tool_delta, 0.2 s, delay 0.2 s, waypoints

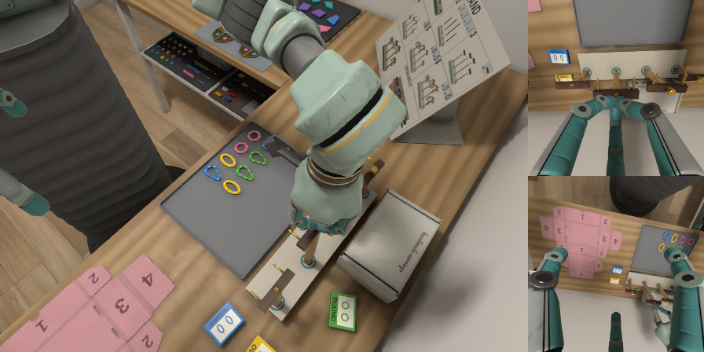R -292 253 168, 0 100 0, 87 0 50, 142, tips 0 -82 147, 71 41 147, -71 41 147. L 68 451 189, 0 100 -1, 22 0 98, 0, tips 0 6 147, 7 -4 147, -6 -4 147. Base. Camera 690, -3 86 52, 100 3 0

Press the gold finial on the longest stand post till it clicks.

R498501501 L502502511500501500500t500493497i492505495m509505495 B500500500
